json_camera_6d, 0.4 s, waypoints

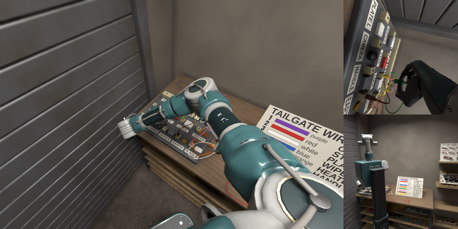R -22 21 749, 87 21 44, -12 -79 60, 1, tips 17 35 106, 19 57 109, 7 46 63, -10 43 56, -22 42 51. Base. Head -25 52. Camera 1593, 0 -61 -79
{"arm": {"position": [-0.022, 0.021, 0.749], "rotation": [-0.476, 0.574, 0.666, -0.118, -0.792, 0.599], "gripper": 0.001, "thumb": [0.017, 0.035, 0.106], "index": [0.019, 0.057, 0.109], "middle": [0.007, 0.046, 0.063], "ring": [-0.010, 0.043, 0.056], "little": [-0.022, 0.042, 0.051]}, "base": [0.000, 0.000, 0.000], "head": [-0.437, 0.906]}

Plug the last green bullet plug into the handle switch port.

{"arm": {"position": [-0.029, 0.048, 0.780], "rotation": [-0.428, 0.604, 0.673, -0.161, -0.783, 0.600], "gripper": 0.001, "thumb": [0.020, 0.051, 0.097], "index": [0.022, 0.040, 0.098], "middle": [0.007, 0.046, 0.063], "ring": [-0.010, 0.043, 0.056], "little": [-0.021, 0.041, 0.051]}, "base": [0.000, 0.000, 0.000], "head": [-0.436, 0.906]}
